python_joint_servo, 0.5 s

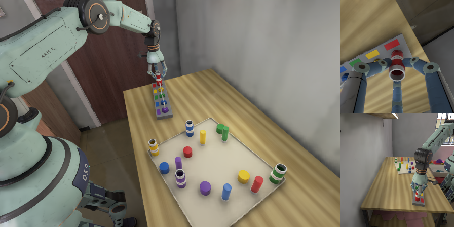R joints -44 66 49 -4 62 21, 478 478 82, -1 0 -100, 91 42 -1, 25, tips 0 -21 146, 18 10 146, -17 10 146. Torso joints 310. Base. Camera 328 -394 551, 16 74 -66, 95 -30 -11
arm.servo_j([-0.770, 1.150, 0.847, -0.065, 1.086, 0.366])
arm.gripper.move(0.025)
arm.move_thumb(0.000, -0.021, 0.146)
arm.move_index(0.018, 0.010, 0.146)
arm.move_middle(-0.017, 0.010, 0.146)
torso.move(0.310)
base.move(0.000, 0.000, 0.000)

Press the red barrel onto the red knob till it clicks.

arm.servo_j([-0.768, 1.197, 0.811, -0.066, 1.077, 0.365])
arm.gripper.move(0.009)
arm.move_thumb(0.000, -0.008, 0.141)
arm.move_index(0.002, 0.000, 0.138)
arm.move_middle(-0.001, 0.002, 0.137)
